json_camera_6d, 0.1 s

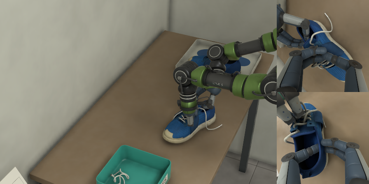R 234 65 1877, -56 81 18, -48 -50 72, 1, tips 0 -11 128, 12 5 129, -12 9 132. L 213 90 1797, 23 41 88, -12 91 -39, 0, tips 0 7 127, 12 0 129, -12 -2 130. Base. Camera 1213, -1 -81 -59
{"right": {"position": [0.234, 0.065, 1.877], "rotation": [-0.670, -0.318, -0.670, -0.482, -0.500, 0.719], "gripper": 0.001, "thumb": [0.000, -0.011, 0.128], "index": [0.012, 0.005, 0.129], "middle": [-0.012, 0.009, 0.132]}, "left": {"position": [0.213, 0.090, 1.797], "rotation": [0.966, 0.018, -0.258, -0.121, 0.912, -0.391], "gripper": 0.000, "thumb": [0.000, 0.007, 0.127], "index": [0.012, 0.000, 0.129], "middle": [-0.012, -0.002, 0.130]}, "base": [0.000, 0.000, 0.000]}

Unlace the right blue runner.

{"right": {"position": [0.238, 0.070, 1.880], "rotation": [-0.652, -0.320, -0.687, -0.491, -0.512, 0.705], "gripper": 0.000, "thumb": [0.000, 0.004, 0.118], "index": [0.012, -0.005, 0.122], "middle": [-0.012, -0.006, 0.122]}, "left": {"position": [0.211, 0.085, 1.793], "rotation": [0.966, 0.017, -0.258, -0.121, 0.912, -0.391], "gripper": 0.000, "thumb": [0.000, 0.003, 0.124], "index": [0.012, 0.003, 0.127], "middle": [-0.012, 0.003, 0.128]}, "base": [0.000, 0.000, 0.000]}
